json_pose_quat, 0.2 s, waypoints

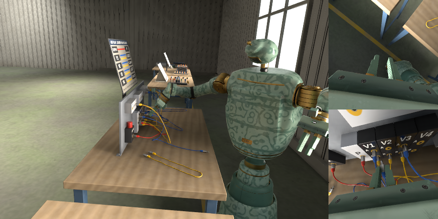R 377 -558 994, 45 -42 -79, -70 -72 -1, 12. L 386 332 1069, 38 -15 -91, -38 -93 0, 25. Base. Camera 1324 545 1429, -67 -69 -27, -72 69 4
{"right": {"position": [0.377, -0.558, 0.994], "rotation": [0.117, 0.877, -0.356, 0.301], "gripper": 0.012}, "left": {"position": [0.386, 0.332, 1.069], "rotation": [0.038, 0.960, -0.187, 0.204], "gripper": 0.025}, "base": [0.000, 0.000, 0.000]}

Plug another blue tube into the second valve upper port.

{"right": {"position": [0.383, -0.565, 0.991], "rotation": [0.121, 0.873, -0.365, 0.301], "gripper": 0.000}}
